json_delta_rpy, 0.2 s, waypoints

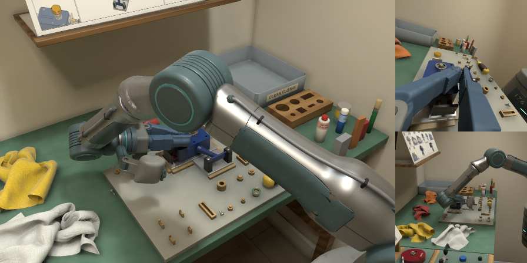R 590 -33 105, -37 -90 -22, -93 37 3, 2. Base. Camera 13 436 695, 59 -53 -60, -66 -75 0

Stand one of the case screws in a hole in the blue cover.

{"arm": {"position": {"x": -1.8, "y": -1.7, "z": -0.3}, "rotation": {"roll": -2.0, "pitch": -0.2, "yaw": 0.0}, "grip": 0.00}, "base": {"forward": 0.0, "left": 0.1, "turn_left": 0.0}}
